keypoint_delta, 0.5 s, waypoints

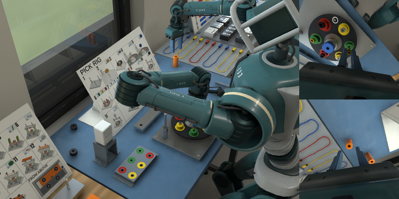R 123 872 1475, 0 100 1, -75 0 -66, 40. L 163 884 951, 0 100 1, -7 1 -100, 13. Base. Camera 1780, -1 63 78, 100 1 0

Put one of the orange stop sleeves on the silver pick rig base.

R499547500500500499501499498 L499522501501501512499501487 B500500500
